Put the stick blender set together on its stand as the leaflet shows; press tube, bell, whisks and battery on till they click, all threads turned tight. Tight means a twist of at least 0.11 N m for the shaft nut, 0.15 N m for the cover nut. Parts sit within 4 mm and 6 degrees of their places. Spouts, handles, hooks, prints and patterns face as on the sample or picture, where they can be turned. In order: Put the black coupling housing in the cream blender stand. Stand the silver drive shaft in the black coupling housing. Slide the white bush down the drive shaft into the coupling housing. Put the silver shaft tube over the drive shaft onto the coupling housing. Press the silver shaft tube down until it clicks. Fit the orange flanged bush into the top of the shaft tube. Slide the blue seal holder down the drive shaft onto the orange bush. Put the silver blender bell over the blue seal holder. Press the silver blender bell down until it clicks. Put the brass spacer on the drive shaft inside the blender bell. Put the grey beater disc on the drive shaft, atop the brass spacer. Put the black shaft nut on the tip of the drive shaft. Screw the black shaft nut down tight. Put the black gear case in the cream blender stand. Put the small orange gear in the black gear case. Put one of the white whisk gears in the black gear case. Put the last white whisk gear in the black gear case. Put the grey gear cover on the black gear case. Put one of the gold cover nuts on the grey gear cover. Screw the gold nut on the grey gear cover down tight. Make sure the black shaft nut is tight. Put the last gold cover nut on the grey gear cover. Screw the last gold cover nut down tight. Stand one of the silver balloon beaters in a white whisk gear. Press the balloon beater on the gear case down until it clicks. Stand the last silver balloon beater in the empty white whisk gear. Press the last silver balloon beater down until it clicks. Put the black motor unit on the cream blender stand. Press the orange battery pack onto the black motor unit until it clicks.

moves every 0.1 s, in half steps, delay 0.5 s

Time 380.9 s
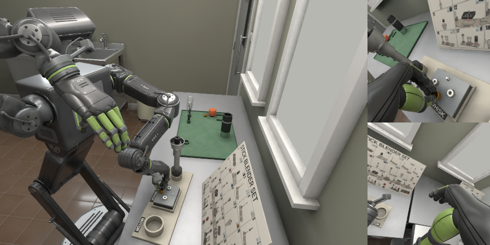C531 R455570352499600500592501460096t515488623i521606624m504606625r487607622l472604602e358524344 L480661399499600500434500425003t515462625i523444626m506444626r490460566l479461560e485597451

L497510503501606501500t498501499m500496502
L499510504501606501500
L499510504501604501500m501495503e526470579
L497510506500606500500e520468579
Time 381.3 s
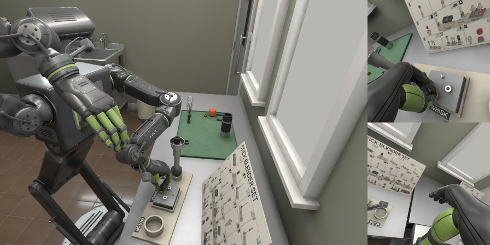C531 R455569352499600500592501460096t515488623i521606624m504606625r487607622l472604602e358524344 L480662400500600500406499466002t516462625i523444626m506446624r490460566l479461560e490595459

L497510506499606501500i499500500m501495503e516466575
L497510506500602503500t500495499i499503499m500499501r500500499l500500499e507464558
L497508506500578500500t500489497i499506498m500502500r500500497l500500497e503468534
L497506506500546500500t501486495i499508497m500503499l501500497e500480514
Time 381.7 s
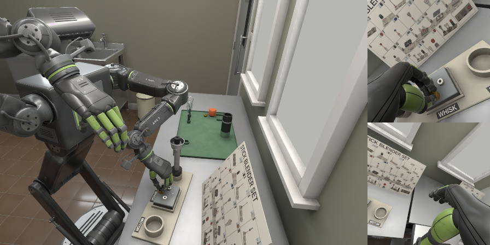C531 R455570352499600500592501460096t515488623i521606624m504606625r487607622l472604602e358524344 L480662400499600500409499542002t516462624i524444625m506447623r490460566l479461560e497588475

L499498504500510500500r500500497
L499490504500476500500t501490496i498505498m500501499r500500497l501499498
L497490503499440499500t501496499i498503499m500498501l501500498e500524480
L497494503499412499500t499506503i500497501m500495503r500500502l500500502e497534455
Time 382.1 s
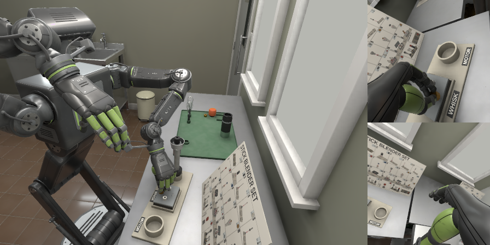C531 R455570352499600500592501460096t515488623i521606624m504606625r487607622l472604602e358525344 L480662400498600501461499592001t516462624i524445625m506448623r490460566l479461559e499579487

L497496500499400499500m500496502r500500505l500501503
L496498501500398500500r499499504e483538421
L497496500501398499500r499500502l500500502
L497496500501398499500e470526414
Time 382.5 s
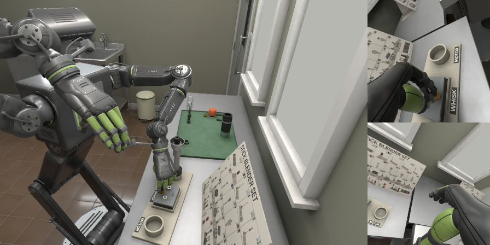C531 R455570352499600500592501460096t515488623i521606624m504606625r487607622l472604602e358524344 L480661400498600501458498591000t516456622i523447624m506448623r490460562l479460556e499581486

L499498501501396499500e466524418
L499498501500398497500
L497498503501398499500e463558446
L497498503500402500500e467534453
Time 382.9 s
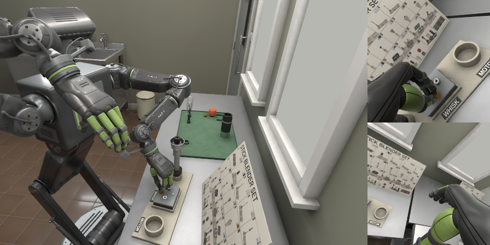C531 R455570352499600500592501460096t515488623i521606624m504606625r487607622l472604602e357524344 L480661400498600500408498538003t515462625i524444626m506444625r490460566l479461559e496589470

L500498503500428500500e477498460
L500498503501458499500
L499508504500492500500
L499516504500524500500e501514507
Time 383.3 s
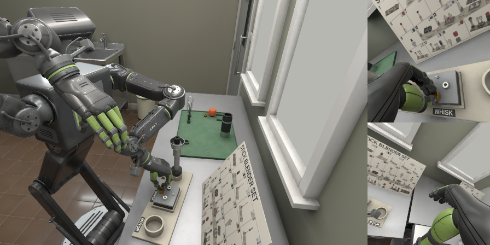C531 R455570352499600500592501460096t515488623i521606624m504606625r487607622l472604602e358524344 L480660399499600500407499462003t515462625i524444626m506444625r490460566l479461559e488598456

L500514503500562500500e514514528
L499510501499590501500
L499510501499602501500m500498502
L499510501501606501500t500500499
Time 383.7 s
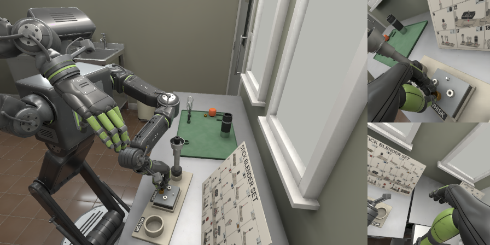C531 R455570352499600500592501460096t515488623i521606624m504606625r487607622l472604602e358524344 L480661400499600501434500425003t515462625i524444626m506444625r490460566l479461559e485598451

L497510503501606501500
L497510503500606503500m501496503
L497510503500606503500
L496508504500606500500m501494504e521470583
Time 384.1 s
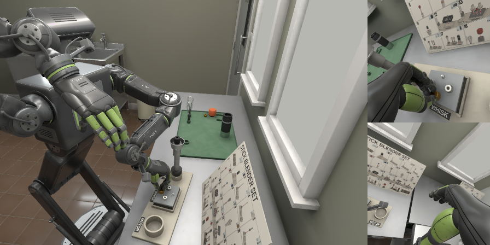C531 R455569352499600500592501460096t515488623i521606624m504606625r487607622l472604602e358524344 L480662400499600500406499466002t515462625i524444625m506445624r490460566l479461559e491596459

L496508504500606500500t499499500m501493504e514466573
L496510504499600501500m501492504e507458555
L496508504499576501500m501491504e503468534
L496506504500548500500i499501499m501490505e500478511
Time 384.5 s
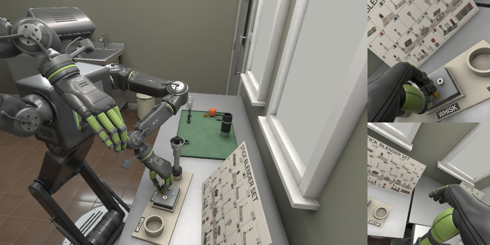C531 R455570352499600500592501460096t515488623i521606624m504606625r487607622l472604602e358524344 L480662400498600500409498542002t516463624i524444626m506448623r490460566l479461559e497589475

L497498503500514500500m501490505
L497488503499490501500m501490505
L497490503499488501500m501491504
L497494503i501500500
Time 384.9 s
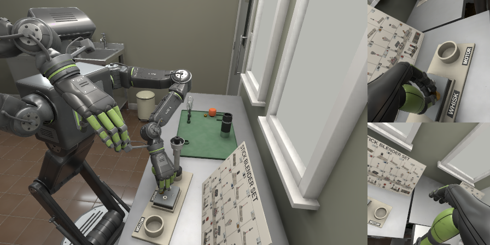C531 R455569352499600500592501460096t515488623i521606624m504606625r487607622l472604602e358524344 L480662400498600500460499592002t516462624i524444626m506448623r490460566l479461559e499580487

Lm499504498
L497496503m499507497
hold
hold
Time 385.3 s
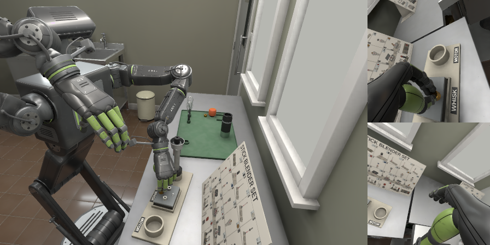C531 R455570352499600500592501460096t515488623i521606624m504606625r487607622l472604602e358524344 L480661400498600500467499594005t515462624i523445625m507439628r490460566l479461559e499579488

L499500501500484500500m500501499
L500500503501466499500
L499500501501438499500i500500501e498528467
L500498500499414499500
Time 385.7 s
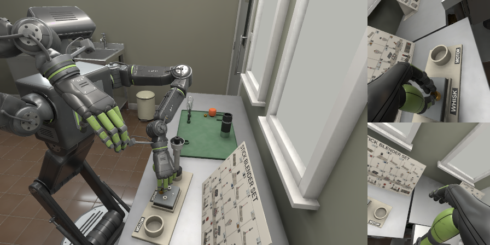C531 R455570352499600500592501460096t515488623i521606624m504606625r487607622l472604602e357524344 L479660400498600500466499594004t515462624i524445625m506442626r490460566l479461559e499579488

L497498500499402499500e487536428
L497498500499400499500
L499498501501400499500e474534418
L499498501501400499500
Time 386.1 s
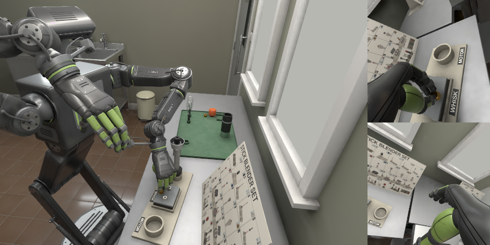C531 R455570352499600500592501460096t515488623i521606624m504606625r487607622l472604602e357524344 L480660400498600501449498586003t515462624i524445625m506444625r490460566l479461559e499583484

L499498501501398499500e466532427
L499500501500400500500
L500498503500400500500e464534445
L499500504500404500500e470506451
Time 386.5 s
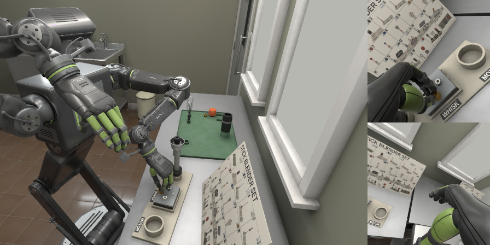C531 R455570352499600500592501460096t515488623i521606624m504606625r487607622l472604602e357524344 L480661400498600499405499531003t515462624i524445626m506444625r490460566l479461559e495591469

L499498501500428500500e479484459
L499498501501456499500
L500508503500492500500
L499516504500524500500
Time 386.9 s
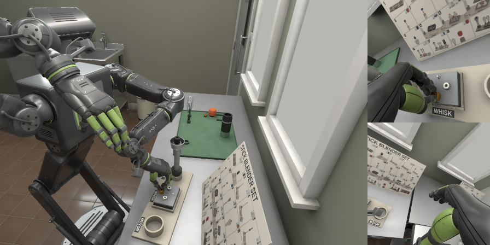C531 R455570352499600500592501460096t515488623i521606624m504606625r487607622l472604602e358524344 L480661399499600500410499456003t515462624i524445626m506444625r490460566l479461559e488599455

L499512504500556500500e511520525
L497510503499578501500e519528541
L500510503499586501500m500498502e526502545
L499510501501588501500i500499499e528478545
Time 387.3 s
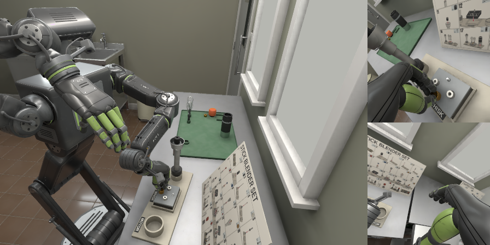C531 R455570352499600500592501460096t515488623i521606624m504606625r487607622l472604602e358524344 L480661399499600501439500421003t515462624i524445626m506444625r490460566l479461559e485598450

L497510503501590501500t499500501m500497503e530472552
L497510503501590501500e530482564
L499510504500590500500m501496503e527480566
L499510504500590500500t499501500m501495503e526474571
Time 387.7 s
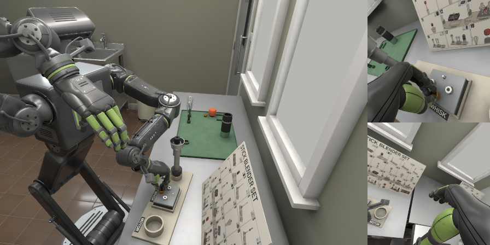C531 R455569352499600500592501460096t515488623i521606624m504606625r487607622l472604602e358524344 L480662400499600500411499454002t515462624i524445626m506446624r490460566l479461559e489599457

L499510504501590501500i500501501e523470573
L499510504501590501500m501494504e517472571
L499510504500590500500m501493504e513472566
L497510506499586501500m501492504e509472554
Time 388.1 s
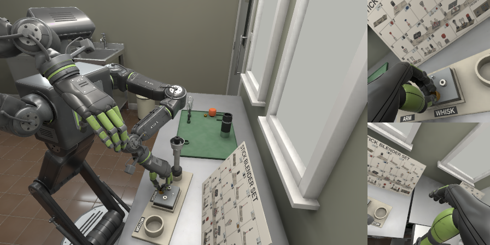C531 R455570352499600500592501460096t515488623i521606624m504606625r487607622l472604602e358524344 L480662400499600500402499518001t515462625i524444625m506447624r490460566l479461559e495593470

L497510506499568501500m501491504e503476534
L497508506500544500500
L499500504500508500500m501490505
L499490504500476500500t499501500i499500499m501490505
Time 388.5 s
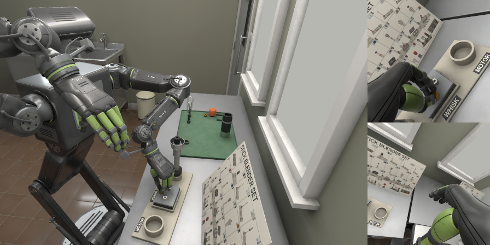C531 R455570352499600500592501460096t515488623i521606624m504606625r487607622l472604602e358524344 L480662400499600501434499575001t515462625i524444626m506447624r490460566l479461559e499585484

L497490503500440500500e501524476
L497496500500410500500m500494502e494532446
L497498500499398499500m499504498
L497496500500396497500t500499500i501500501m499507497e481542419
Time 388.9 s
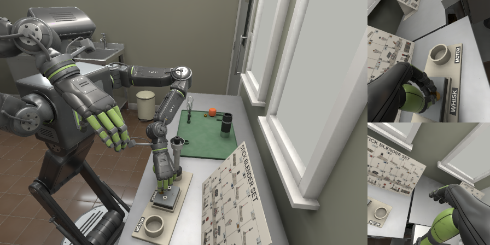C531 R455570352499600500592501460096t515488623i521606624m504606625r487607622l472604602e358524344 L480662400499600500469499595002t515462624i524444626m506446624r490460566l479461559e499581488

L497496500500396497500m499506497e474538415
L497498500499396499500m500503498e470524417
L497498503500396500500
L497498503501396499500e464532434
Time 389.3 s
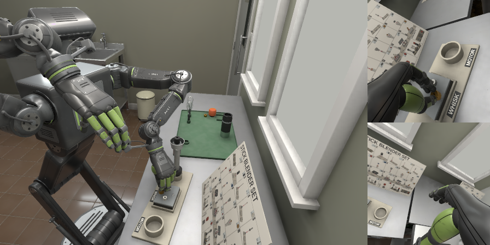C531 R455570352499600500592501460096t515488623i521606624m504606625r487607622l472604602e358524344 L480661400498600500426498567007t515463624i523445625m507437629r490460566l479461559e498588479

L499498501501398499500
L500498503501402499500e467512448
L499498504500424500500e479490462
L500498503499456499500
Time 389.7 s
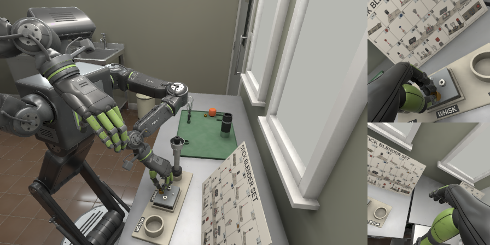C531 R455570352499600500592501460096t515488623i521606624m504606625r487607622l472604602e358524344 L480661400499600499400499495003t515462624i524444626m506444625r490460566l479461559e492595461

L500508503500492500500
L500516503500524500500e501514507
L499512501500556500500e510516521
L497510503499578501500e519526541
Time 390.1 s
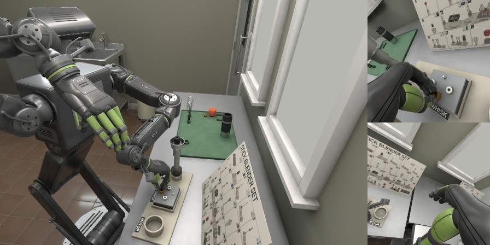C531 R455570352499600500592501460096t515488623i521606624m504606625r487607622l472604602e358524344 L480661400499600501430500429003t515462624i524445626m506444625r490460566l479461559e485598451

L497510503499588501500t500501500e524518549
L499510501500590500500i499500499m500498502
L497510503501590501500t499501500
L499510504501588501500m500497503
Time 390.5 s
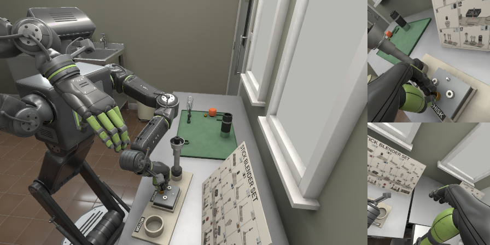C531 R455569352499600500592501460096t515488623i521606624m504606625r487607622l472604602e358524344 L480662400500600501429500430002t515462624i524445626m506445624r490460566l479461559e486599452

L499510504500588500500t499502500m501496503e527466561
L499508504500590500500m501495504e526464568
L497510506501592501500t498501500m501494503e521470572
L497510506501590501500t498501501m501493504e516476569
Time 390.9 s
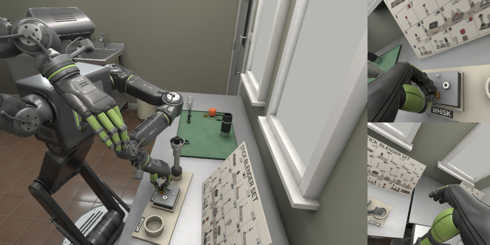C531 R455570352499600500592501460096t515488623i521606624m504606625r487607622l472604602e358524344 L480662400500600500401500486001t516461624i524444625m506446624r490460566l479461559e492598463

L497510506501588501500m501492504e512474562
L497508506499586501500m501491505e507470552
L497508506499568501500i501500501m501491505e503470534
L497508506500544500500t498502501m501490505
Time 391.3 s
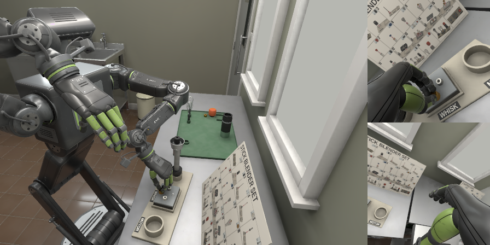C531 R455570352499600500592501460096t515488623i521606624m504606625r487607622l472604602e358524344 L480662400499600500413499549001t516462624i523444625m506448624r490460566l479461559e498590477

L499498504500512500500
L499488504500490500500m501489505
L497490503500488500500t499500500
Lt501499499m500497500
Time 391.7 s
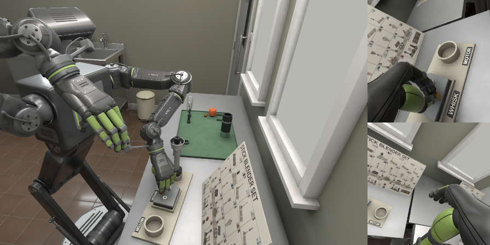C531 R455569352499600500592501460096t515488623i521606624m504606625r487607622l472604602e358524344 L480662400499600500459499591001t516462624i523444625m506447624r490460566l479461559e499582488

L497496503m499505497
Lm499507496
L499498504500498500500
L497500503499484501500m500503499
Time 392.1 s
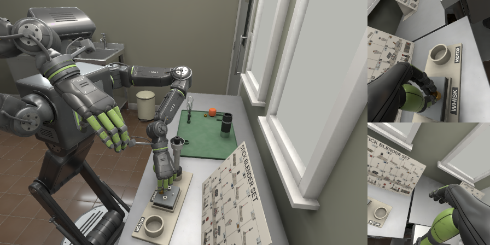C531 R455570352499600500592501460096t515488623i521606624m504606625r487607622l472604602e358524344 L480661400499600501464499593008t514464625i524444626m507438629r490460566l479461559e499581488

L499498501497468500500
L499498501499444499500e498524473
L499500501500424500500
L497498500500414500500
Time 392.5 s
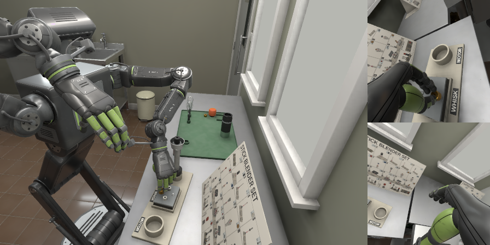C531 R455570352499600500592501460096t515488623i521606624m504606625r487607622l472604602e357524344 L480660400499600501463499593004t515462624i524444626m506442626r490460566l479461559e499581488

L499498501500412500500e481530425
L499498501500412500500
L499498501501412499500
L499498501501412499500e470534431
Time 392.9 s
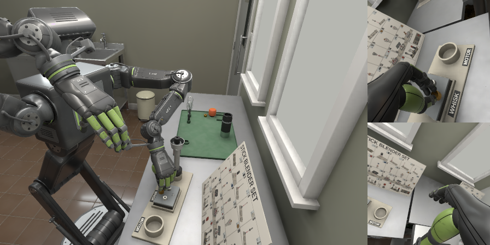C531 R455570352499600500592501460096t515488623i521606624m504606625r487607622l472604602e357525344 L480661400498600500435499576003t515462624i524444626m506444625r490460566l479461559e499587482

L499498501500412500500e470522436
L499498501500412500500
L499500501500416500500e469524449
L500498503500434500500e477506460
